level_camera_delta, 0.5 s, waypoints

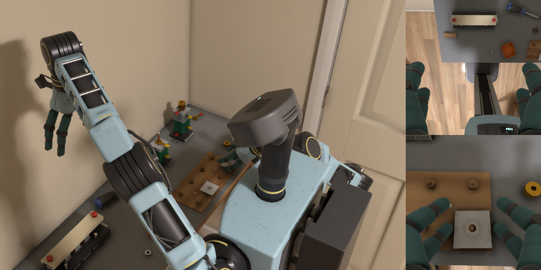R 132 1265 1387, -62 71 35, 49 0 87, 54, tips 19 -35 131, 19 35 131, -19 35 131, -19 -35 131. L -274 788 942, 0 100 0, 51 0 86, 112, tips 19 66 131, 19 -66 131, -19 -66 131, -19 66 131. Base. Camera 1302, 2 64 77, 100 -3 0

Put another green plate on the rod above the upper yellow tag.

R500504499500499500501t500500500i500500500m500498500r500502500 L500500500500500500500 B500500500
